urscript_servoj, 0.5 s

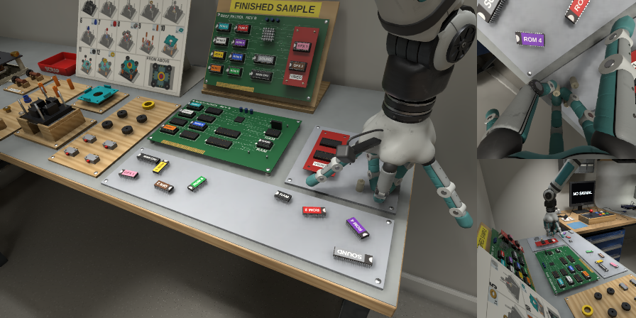R joints 12 61 78 0 40 -33, 669 -127 19, 0 0 -100, 94 35 0, 9, tips 0 -12 148, 108 -35 133, 8 10 148, -7 11 148, -113 -36 129. Torso joints 807. Camera 269 -257 406, 48 60 -64, 74 -67 -7
servoj([0.2065, 1.0664, 1.3689, 0.0005, 0.7027, -0.5691])
rq_move(240)
set_thumb([0.000, -0.012, 0.148])
set_index([0.108, -0.035, 0.133])
set_middle([0.008, 0.010, 0.148])
set_ring([-0.007, 0.011, 0.148])
set_little([-0.113, -0.036, 0.129])
set_torso([0.807])

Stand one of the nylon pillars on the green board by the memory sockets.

servoj([0.2069, 1.0327, 1.3873, 0.0006, 0.7185, -0.5695])
rq_move(255)
set_thumb([0.000, 0.000, 0.140])
set_index([0.102, -0.034, 0.138])
set_middle([0.002, 0.002, 0.141])
set_ring([-0.001, 0.002, 0.141])
set_little([-0.104, -0.033, 0.136])
